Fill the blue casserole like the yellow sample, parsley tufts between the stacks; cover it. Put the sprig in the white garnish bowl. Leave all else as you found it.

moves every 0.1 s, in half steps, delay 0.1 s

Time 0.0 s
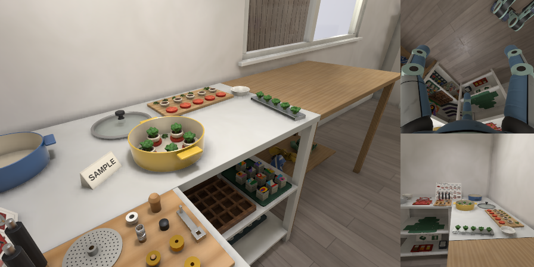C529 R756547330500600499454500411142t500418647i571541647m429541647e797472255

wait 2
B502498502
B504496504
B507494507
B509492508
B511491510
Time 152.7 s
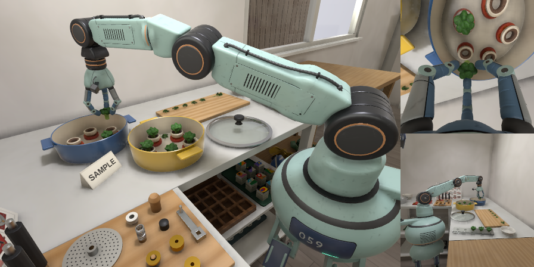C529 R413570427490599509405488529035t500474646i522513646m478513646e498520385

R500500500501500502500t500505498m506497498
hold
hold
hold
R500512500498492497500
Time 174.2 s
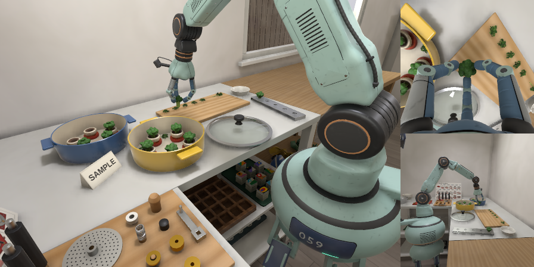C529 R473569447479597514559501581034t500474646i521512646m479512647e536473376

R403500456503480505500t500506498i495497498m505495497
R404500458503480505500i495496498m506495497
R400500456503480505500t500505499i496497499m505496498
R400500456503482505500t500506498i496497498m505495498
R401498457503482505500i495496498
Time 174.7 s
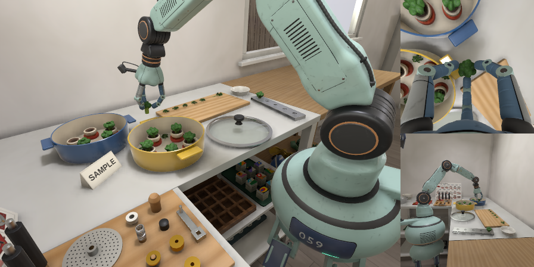C529 R446569435473595513542500591034t500474646i521512646m479512646e526479374

R401500457503480505500
R401500457505482504500
R401500457506484506500
R402500455504484507500
R403500456503484505500
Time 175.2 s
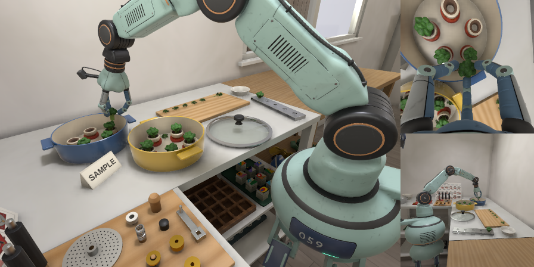C529 R418569422468594512526497596034t500474646i521512646m478512647e513489373

R402500459503486505500
R405502460503488505500
R413502462504490502500
R436502471502492503500
R459502483
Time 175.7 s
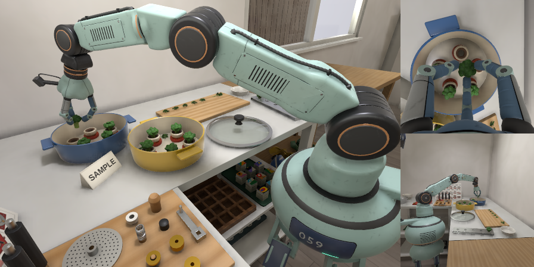C529 R393570411464593511515494599034t500474646i521512646m478511647e498510374

R479500492t500505498i497497499m505496498
R494502499i499498499m504497498
hold
hold
R498500501t500503499i497498499m503497499
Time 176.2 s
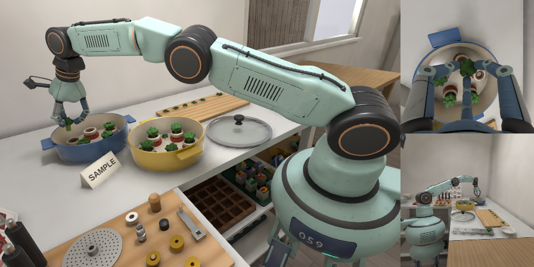C529 R389570409463592510514495599032t500476645i521512646m480511646e494519375

hold
hold
Rm503499499
hold
Ri497498499
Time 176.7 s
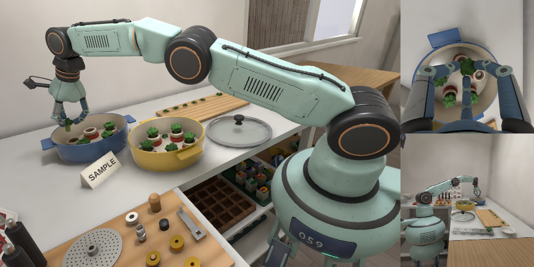C529 R389570409463592510514495599031t500476645i521511646m480510646e494519375

R500502500
R502516499501498497500
R501532497500498493500m503500499
R499548498500500493500
R497556499500500496500t500501500
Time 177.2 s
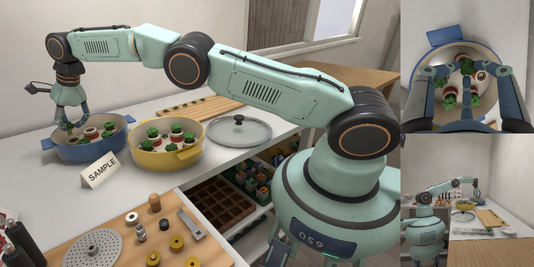C529 R389575409466593510513494599030t500476645i521511646m480510646e493522376

R500544500499500498500
R500528500i497499499m502499500
R500514500t500501500i499500500m501500500
Rt500499500i501501500m499501500
R500508500t500497500i503502500m497502500
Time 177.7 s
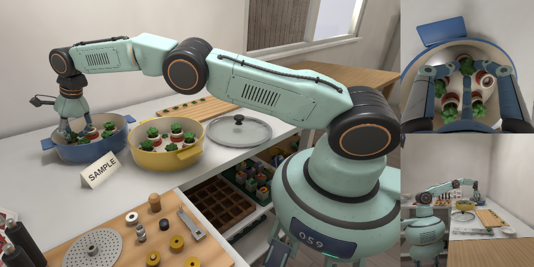C529 R389583409467594510513494599031t500476645i522511646m481511646e492525375

Rt500494500i504503500m495503500
Rt500492501i506504500m492505501
Rt500494501i506504500
Ri505504500
Ri501502500
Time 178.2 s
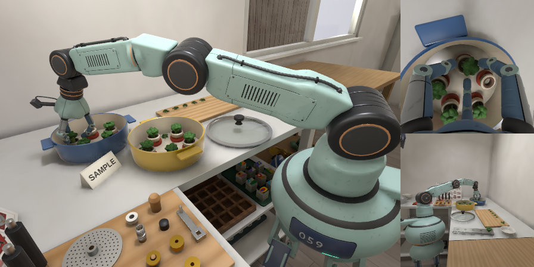C529 R389584409467594510513494599048t500468646i529516646m473515647e492525375

Ri499500500m499501500
hold
hold
hold
R508478498
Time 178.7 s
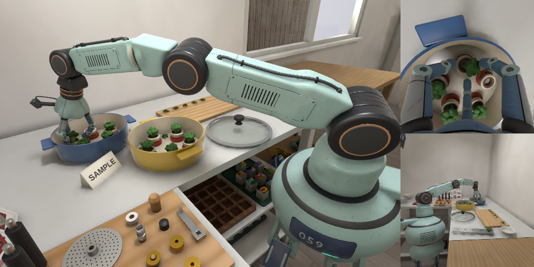C529 R389584409467594510513494599050t500468646i529517646m472516647e492525375

R520456497
R540444511499504498500
R562446528498506497500t500498500i501500500m498501500
R580462543498508497500
R592480547498510497500
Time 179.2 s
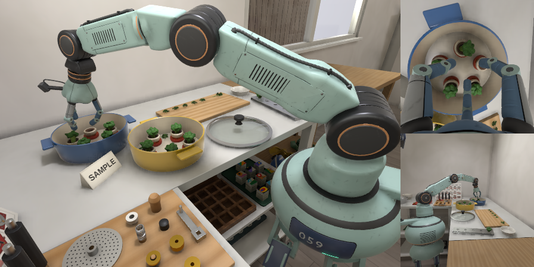C529 R400572413468594510516495599051t500467646i529517646m471517647e498509374

R596490549498512497500
R596496549498512497500
R598498553497512495500
R597500551497512495500
R594502550499514494500
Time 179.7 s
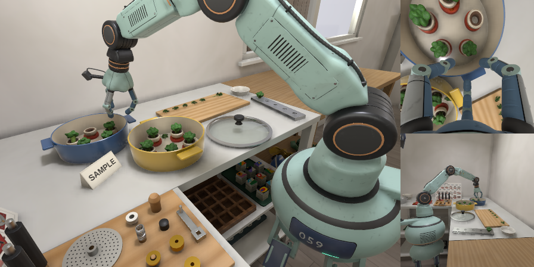C529 R426570427471595511526497596053t500466646i530517646m470518647e513489374

R597500551499514494500
R597500551497514495500
R597500551497516495500
R595500552499516494500
R594500550499514494500
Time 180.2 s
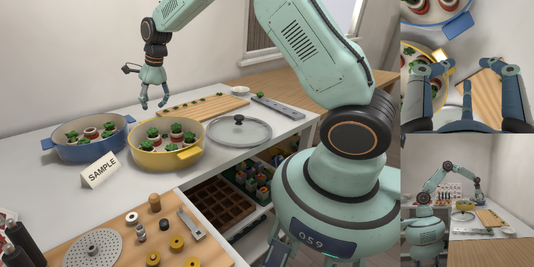C529 R453570441477596512540498592053t500466646i530517646m470518647e525480377

R597500551499516494500
R597500551500516496500
R593498549498516497500
R594500550497516495500
R595500552499516494500
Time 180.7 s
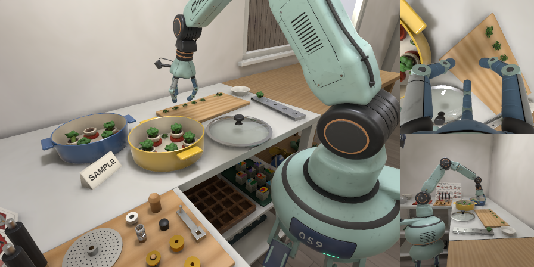C529 R480570456482597513553498585053t500466646i530517646m470518647e535475381

R597500551500516496500
R593500549500516496500
R594500550501516494500
R597500551501516494500
R596500549500516496500
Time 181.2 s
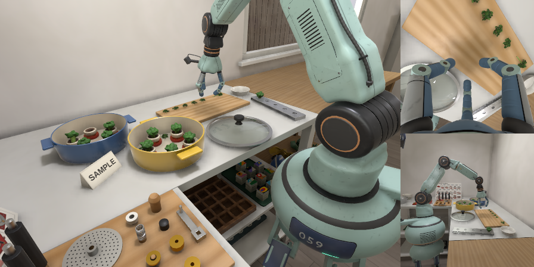C529 R509570471488598515566496575053t500466646i530517646m470518647e546473388

R594500550500516496500
R594500550501514494500
R596500549502514496500
R597500551501514497500
R595500552501514497500
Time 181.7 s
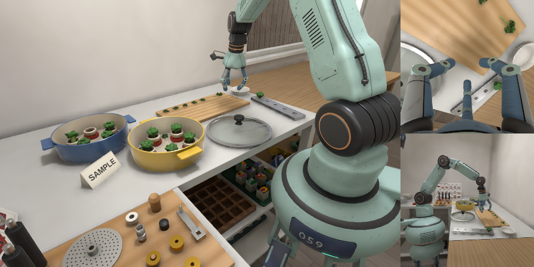C529 R533570484493598517575494566053t500466646i530517646m470518647e553473395

R596502549500514496500
R596504549502512496500
R593510549502510496500
R589522546501510497500
R580532543501510497500
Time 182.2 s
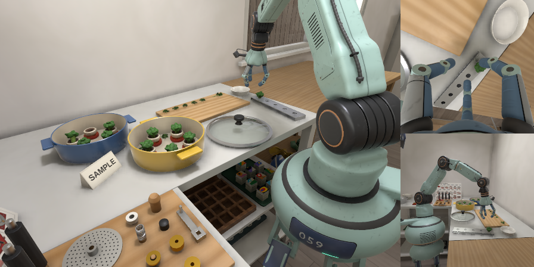C529 R562573499497598517582492556053t500466646i530517646m470518647e565479408

R553536529
R526534515502504499500
R509520504
R503508501
hold
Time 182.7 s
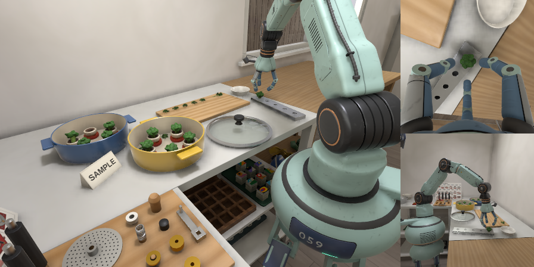C529 R569580504499598518584492553053t500466646i530517646m470518647e569482413

hold
hold
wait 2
R497512502
R496524505
R497532507
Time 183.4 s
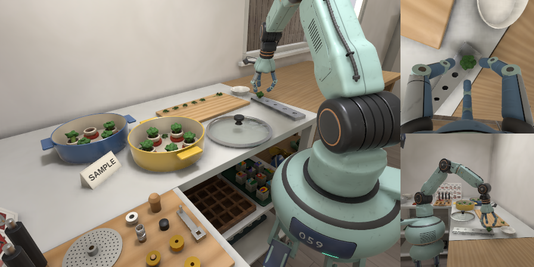C529 R569582504499598518584491553053t500466646i530517646m470518647e568483415

R500536507t500505500i495498500m505497500
R500530504502500499500t500511500i490495500m510494500
R499518503t500511500i490494500m510494500
R499508503t500501499i498499499m503498499
R501506502t500502498i495497497m505497497
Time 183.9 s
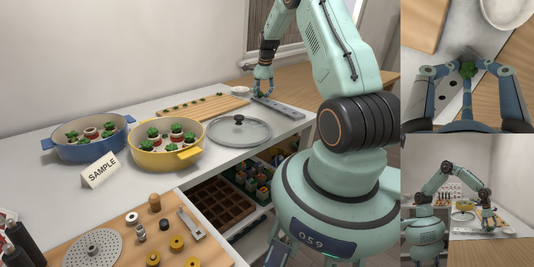C529 R569588506499598519584491553037t500475647i524514647m476514647e568486417

Ri494497497m506497497
hold
hold
R499494498
R499482498
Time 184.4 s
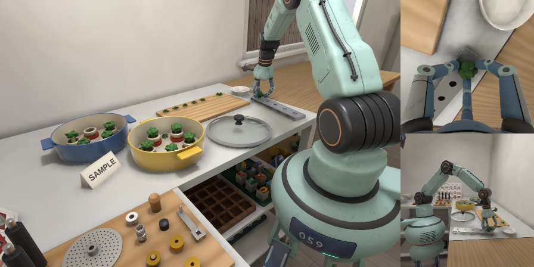C529 R569589506499598519584490553037t500474645i524513646m477513646e568486417

R500466500
R494452499500498500500
R474438488498494501500
R448432476498490501500
R424444467501488502500
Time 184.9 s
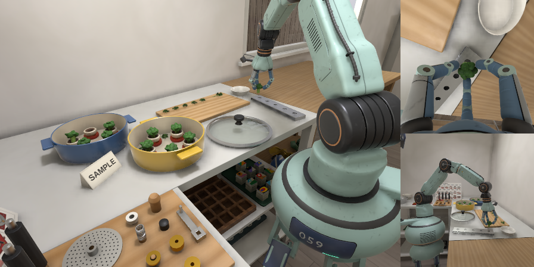C529 R565576504498598518583491556037t500474645i524513646m477513646e567482413

R408466460501486502500
R403484456499484503500
R400492456499484503500
R401496457499484503500
R401500457499484503500
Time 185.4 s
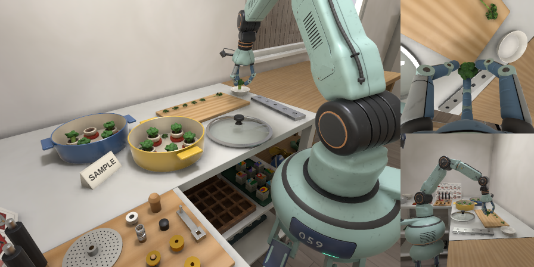C529 R539569492494598518574492567037t500474645i524513646m477513646e557476402

R401500457500482504500
R403500456500482504500
R400500456502480503500
R400500456502480503500
R400500456500480504500
